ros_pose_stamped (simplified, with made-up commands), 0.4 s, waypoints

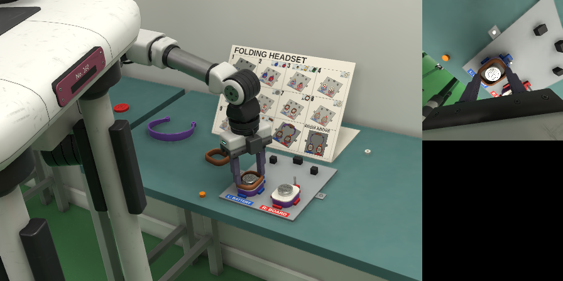R 479 -288 786, 0 0 -100, 71 -70 0, 55. Base. Camera -642 -601 1546, 82 29 -49, 27 -96 -10
pose: {position: {x: 0.4790, y: -0.2885, z: 0.7863}, orientation: {x: 0.923, y: 0.385, z: 0.000, w: 0.001}}
gripper: {position: 0.0549}
base: {forward: 0.0000, left: 0.0000, turn_left: 0.000}

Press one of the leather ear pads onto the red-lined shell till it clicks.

pose: {position: {x: 0.4791, y: -0.2883, z: 0.7836}, orientation: {x: 0.923, y: 0.385, z: -0.002, w: 0.000}}
gripper: {position: 0.0548}
base: {forward: -0.0001, left: -0.0001, turn_left: 0.000}
